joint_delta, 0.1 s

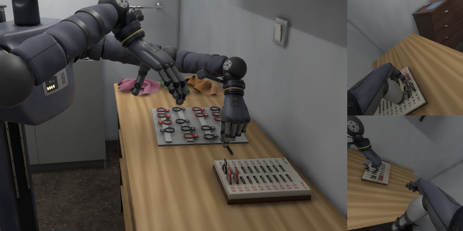R joints 107 40 -77 116 -104 97 -107, 494 -119 314, 0 0 -100, 100 0 0, 96, tips 15 -12 123, 21 106 124, 4 106 125, -13 107 122, -28 104 102. L joints 76 25 -69 65 99 -69 -33, 636 69 123, -11 -7 -99, -38 92 -3, 9, tips 15 -29 124, 15 -62 126, 7 -45 65, -10 -42 58, -22 -41 52. Torso joints 639. Base. Camera 782 -933 627, -27 88 -39, 95 30 3

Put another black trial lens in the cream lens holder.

R500500500500501500501500 L505428511358523477459491t500492498i501508498m500500500r500500500l501500500 B500500500
